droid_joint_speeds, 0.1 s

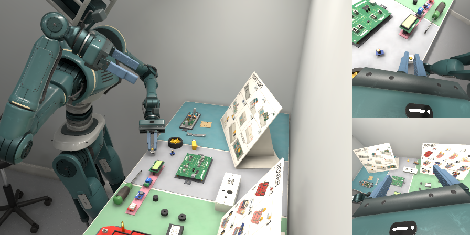R joints -22 75 89 133 -79 95 23, 307 -383 486, 83 13 -55, 17 -98 2, 110. L joints 36 41 -84 121 -136 33 -5, 283 -36 37, 10 -78 -62, -99 -13 0, 14. Torso joints 482. Base. Camera 487 -1135 732, -8 89 -45, 100 9 -1

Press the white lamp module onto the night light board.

[0.00, 0.00, 0.00, 0.00, 0.00, 0.00, 0.00, 0.00, 0.49, 0.22, -0.05, 0.25, 0.75, 0.09, -0.35, 1.00, 0.000, 0.000, 0.000, 0.00]
